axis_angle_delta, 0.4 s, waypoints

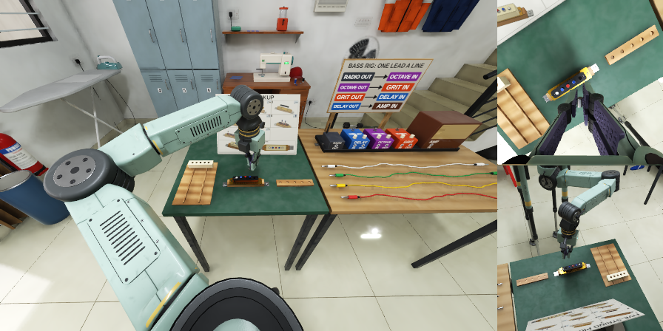R 698 -100 138, 13 -10 -99, -65 -76 0, 9. Base. Camera 239 -13 549, 73 -12 -67, -16 -99 0

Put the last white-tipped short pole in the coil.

position: 0.3 -0.1 -0.7; rotation: -0.66 -0.75 0.01 18.3; gripper: 0.8
base: 0.0 0.0 0.0
